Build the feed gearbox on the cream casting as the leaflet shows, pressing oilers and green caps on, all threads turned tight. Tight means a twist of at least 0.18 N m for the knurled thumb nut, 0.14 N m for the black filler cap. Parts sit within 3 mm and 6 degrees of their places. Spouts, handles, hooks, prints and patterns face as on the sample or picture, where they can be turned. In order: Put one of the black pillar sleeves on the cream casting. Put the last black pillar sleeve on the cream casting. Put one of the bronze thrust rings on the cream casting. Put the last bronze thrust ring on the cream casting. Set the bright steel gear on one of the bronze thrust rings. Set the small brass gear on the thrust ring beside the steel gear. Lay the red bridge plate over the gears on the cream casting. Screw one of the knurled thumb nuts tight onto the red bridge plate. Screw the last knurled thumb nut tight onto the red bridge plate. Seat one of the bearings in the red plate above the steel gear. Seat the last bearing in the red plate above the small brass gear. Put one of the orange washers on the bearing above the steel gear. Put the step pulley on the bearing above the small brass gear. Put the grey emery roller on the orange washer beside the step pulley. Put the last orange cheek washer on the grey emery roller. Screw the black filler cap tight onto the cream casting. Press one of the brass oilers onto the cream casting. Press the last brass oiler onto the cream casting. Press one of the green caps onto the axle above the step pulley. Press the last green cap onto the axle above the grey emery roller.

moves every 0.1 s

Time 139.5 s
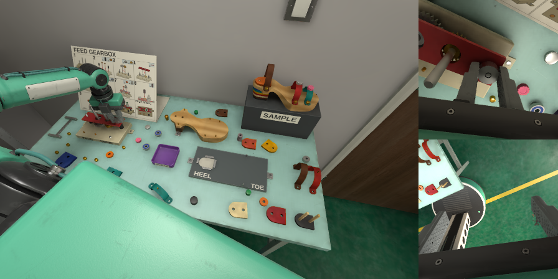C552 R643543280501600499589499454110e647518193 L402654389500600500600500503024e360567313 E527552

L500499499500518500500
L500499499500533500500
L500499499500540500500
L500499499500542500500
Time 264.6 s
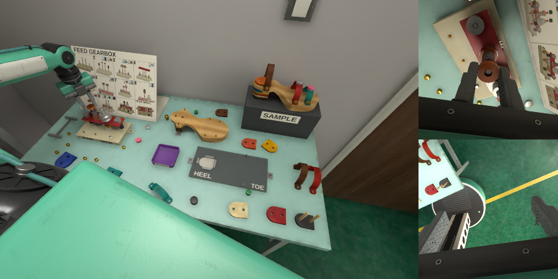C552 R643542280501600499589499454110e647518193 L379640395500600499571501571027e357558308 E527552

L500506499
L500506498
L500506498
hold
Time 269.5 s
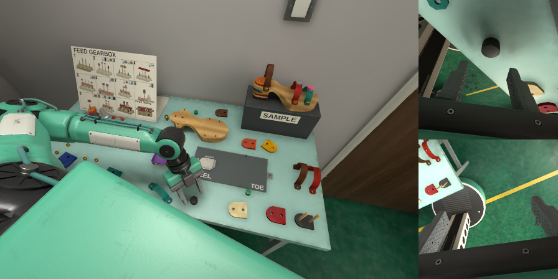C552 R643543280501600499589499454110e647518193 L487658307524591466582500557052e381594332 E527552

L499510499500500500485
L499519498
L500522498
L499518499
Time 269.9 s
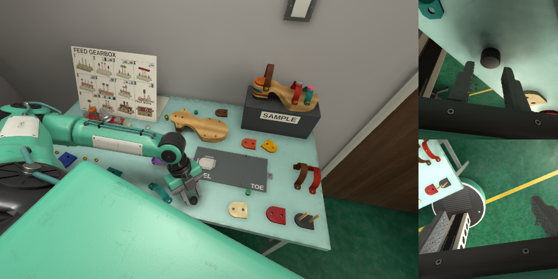C552 R643543280501600499589499454110e647518193 L487663307524591465582500557037e382596331 E527552

L499511500
hold
hold
L499499499500500500463
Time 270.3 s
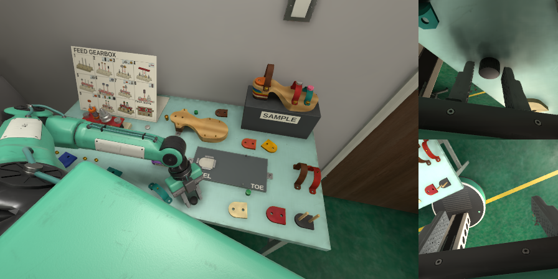C552 R643543280501600499589499454110e647518193 L487668307524591465582500557037e382597330 E527552

hold
hold
hold
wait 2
L499484500
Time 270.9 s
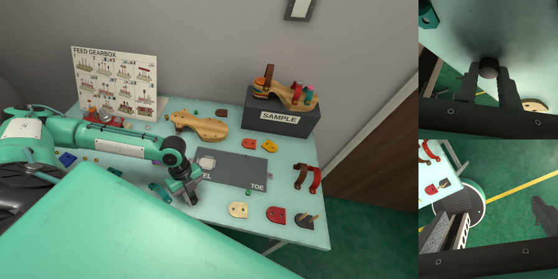C552 R643543280501600499589499454110e647518193 L487668307524591465582500557024e382597330 E527552

L496469503500498500500
L486462510500495500500
L475462517500491500500
L465471524500487499500
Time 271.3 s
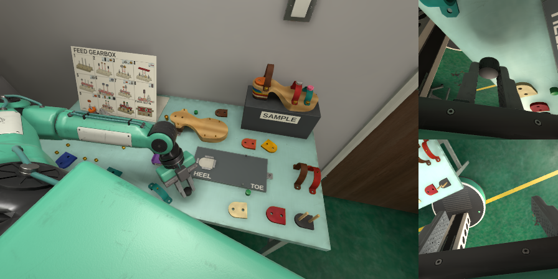C552 R643543280501600499589499454110e646518193 L481653311526591468577500563024e374586327 E527552

L460483528500485499500
L457492531500484500500
L456497533500483500500
L456500533500483500500
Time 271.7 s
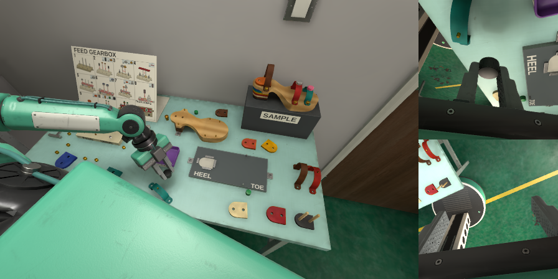C552 R643543280501600499589499454110e647518193 L463648325534590474560500580024e360566314 E527552

L456501532500483500500
L456501532500483501500
L455500532500483501500e490476478
L456500532500483500500e493481481
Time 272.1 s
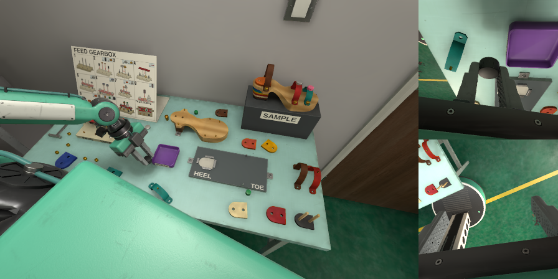C552 R643543280501600499589499454110e647518193 L444649339539591483538501593024e355553303 E527552

L455500533501483500500e494485482
L455501533501483500500e496490486
L455500533500483500500e498491491
L456500532500483500500e499492494
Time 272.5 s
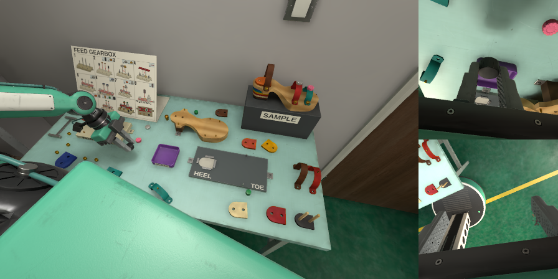C552 R643543280501600499589499454110e647518193 L425649354542590494513501599024e353547297 E527552

L456500532500483501500e498497494
L455501532500484501500e499501498
L456502531501484500500
L458505529501484500500
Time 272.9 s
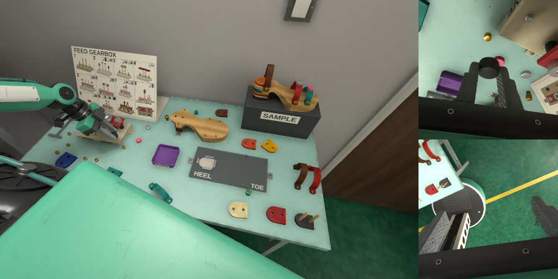C552 R643543280501600499589499454110e647518193 L406650368543590504488501599024e352547295 E527552

L465508525500487501500
L478513515500492501500
L492516505
L498510501501499500500
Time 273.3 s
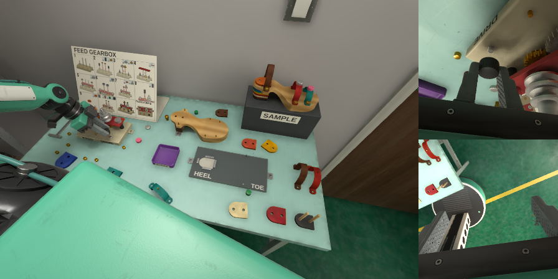C552 R643543280501600499589499454110e647518193 L396656376541591510475501597024e353549298 E527552

L500502499
L501499498
hold
hold
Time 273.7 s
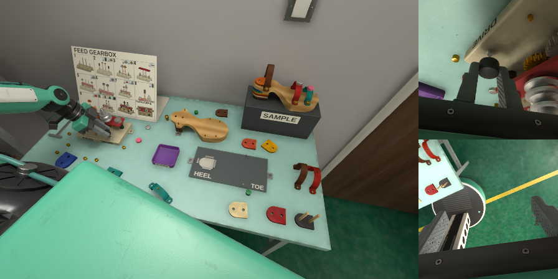C552 R643543280501600499589499454110e647518193 L395657376541591510475500597024e353550298 E527552

hold
hold
L501498499
hold
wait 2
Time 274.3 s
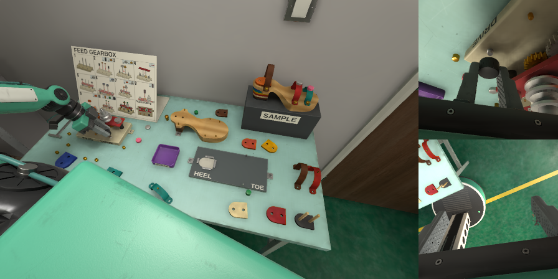C552 R643543280501600499589499454110e647518193 L396657376541590510475500597024e353550298 E527552

L500505499
L500510499
L501510499
L501508499
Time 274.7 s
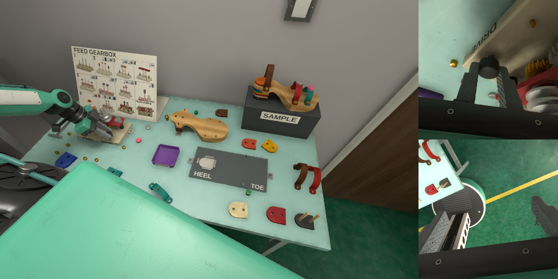C552 R643543280501600499589499454110e647518193 L396660376541590510475500597024e354551300 E527552

L500506499
L499505499
hold
hold
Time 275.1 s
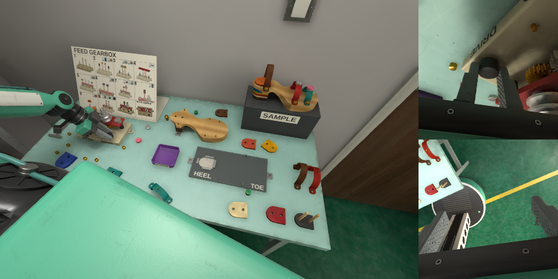C552 R643543280501600499589499454110e647518194 L396662376541590510475501597024e354552301 E527552

L500502499
hold
L500502499500500500510
L500502499500500500508
L500501499
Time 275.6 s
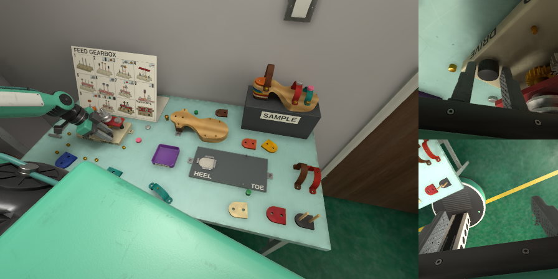C552 R643543280501600499589499454110e647518193 L396663376541590510475501597032e354553301 E527552

hold
L500498498500500501500
L500499498499500505500
L499500499497500510500
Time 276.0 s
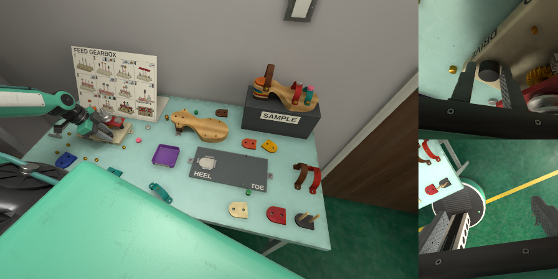C552 R643543280501600499589499454110e647518193 L396663375539592510475501597032e354552301 E527552

L499500499496500515500
L499499499495500517500
L499499499495500518500
L498499499496500517500
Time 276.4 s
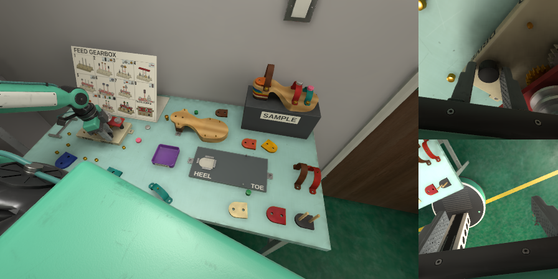C552 R643543280501600499589499454110e647518193 L395663375512599502474501597032e355554304 E527552

L498499499497500514500
L499498499498500510500
L500498499499500505500
hold
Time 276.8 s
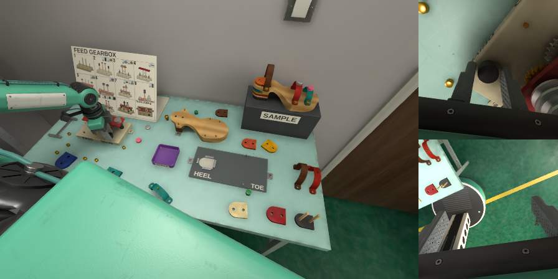C552 R643543280501600499589499454110e647518193 L395663375500600500474500597032e356557307 E527552

hold
L500499499502485500500
L500499499503471500500
L500499498502465500500
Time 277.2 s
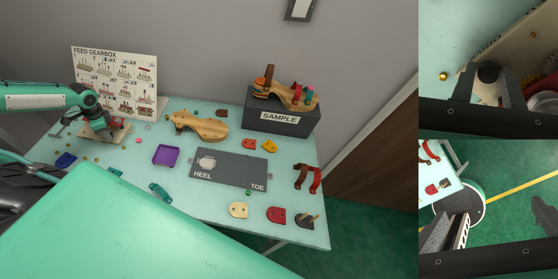C552 R643543280501600499589499454110e647518193 L394663375500600502454498589032e356556306 E527552

L500499499501467500500
L500499499501479500500
hold
hold
